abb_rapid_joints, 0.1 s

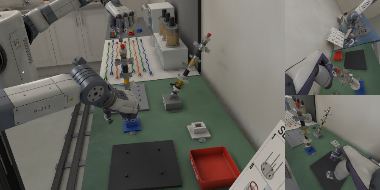R joints 96 84 -100 121 108 -45 12, 444 -252 203, -19 41 -89, 91 42 0, 40, tips 15 19 125, 24 74 125, 7 74 126, -10 40 66, -22 39 60. L joints 111 45 -89 115 101 -51 16, 473 23 362, 5 -18 -98, -50 85 -18, 0, tips 21 -43 81, 18 -44 123, 6 -43 75, -10 -40 66, -22 -38 60. Torso joints 652. Camera 491 -976 612, 3 90 -43, 99 -8 -9
T_ROB_R: MoveAbsJ [95.5,84.3,-100.0,120.7,107.8,-44.8,11.7], vmax, fine, tool0;
T_ROB_R: g_MoveTo 39.8;
T_ROB_R: Set_thumb [15.2,19.3,124.6];
T_ROB_R: Set_index [23.5,73.9,125.1];
T_ROB_R: Set_middle [6.6,74.3,125.6];
T_ROB_R: Set_ring [-10.1,40.0,65.7];
T_ROB_R: Set_little [-21.7,39.3,59.5];
T_ROB_L: MoveAbsJ [110.8,44.7,-88.9,115.3,101.1,-50.9,15.8], vmax, fine, tool0;
T_ROB_L: g_MoveTo 0.0;
T_ROB_L: Set_thumb [21.2,-43.3,80.5];
T_ROB_L: Set_index [18.1,-44.0,123.2];
T_ROB_L: Set_middle [5.8,-43.3,74.9];
T_ROB_L: Set_ring [-10.1,-39.9,66.4];
T_ROB_L: Set_little [-22.0,-38.3,60.0];
Set_torso [652.4];

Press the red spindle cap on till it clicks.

T_ROB_R: MoveAbsJ [95.3,84.3,-100.1,120.7,107.7,-44.5,11.6], vmax, fine, tool0;
T_ROB_R: g_MoveTo 39.9;
T_ROB_R: Set_thumb [15.4,19.1,124.5];
T_ROB_R: Set_index [23.5,74.0,125.1];
T_ROB_R: Set_ring [-10.1,39.9,65.7];
T_ROB_R: Set_little [-21.5,39.3,59.6];
T_ROB_L: MoveAbsJ [114.0,40.4,-90.3,112.0,103.3,-57.1,15.5], vmax, fine, tool0;
T_ROB_L: Set_thumb [21.4,-44.2,80.9];
T_ROB_L: Set_index [17.6,-45.5,124.0];
T_ROB_L: Set_middle [5.8,-43.3,74.8];
T_ROB_L: Set_ring [-10.1,-39.9,66.3];
T_ROB_L: Set_little [-21.8,-38.5,60.5];
Set_torso [653.8];
